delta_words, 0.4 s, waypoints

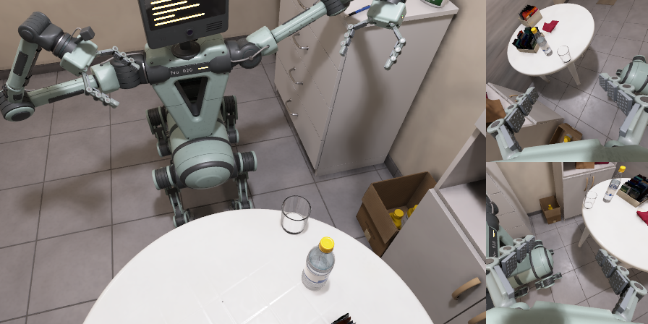R -309 621 750, 75 65 -11, -28 16 -95, 116. L 317 592 813, -41 66 -62, -78 9 62, 116. Camera 1659, -1 78 62, 100 1 0

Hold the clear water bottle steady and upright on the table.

R right 11 down 6 near 9 tipnear 1 tipright 5
